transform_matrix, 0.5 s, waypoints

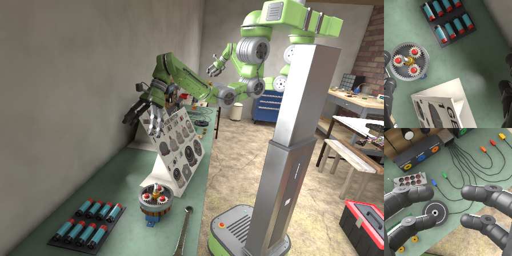R 665 -80 399, 61 11 -78, 19 -98 1, 27, tips 18 -21 131, 18 21 130, -18 21 131, -18 -22 131. L 95 731 293, -14 48 -86, 96 27 0, 126, tips 19 74 147, 18 -74 147, -18 -74 147, -18 74 147. Base. Camera -547 990 564, 74 -57 -36, -58 -81 8
right matrix: 0.766 0.191 0.614 0.665 0.154 -0.981 0.113 -0.080 0.624 0.008 -0.781 0.399; gripper: 0.027; thumb: 0.018 -0.021 0.131; index: 0.018 0.021 0.130; middle: -0.018 0.021 0.131; ring: -0.018 -0.022 0.131
left matrix: -0.235 0.962 -0.142 0.095 0.831 0.275 0.483 0.731 0.504 -0.005 -0.864 0.293; gripper: 0.126; thumb: 0.019 0.074 0.147; index: 0.018 -0.074 0.147; middle: -0.018 -0.074 0.147; ring: -0.018 0.074 0.147
base: 0.000 0.000 0.000

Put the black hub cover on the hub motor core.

right matrix: 0.766 0.192 0.613 0.665 0.154 -0.981 0.114 -0.080 0.624 0.007 -0.781 0.399; thumb: 0.018 -0.022 0.131; middle: -0.018 0.021 0.130; ring: -0.018 -0.021 0.131
left matrix: -0.046 0.999 -0.026 0.263 0.857 0.053 0.512 0.676 0.513 0.002 -0.858 0.378; thumb: 0.019 0.073 0.147
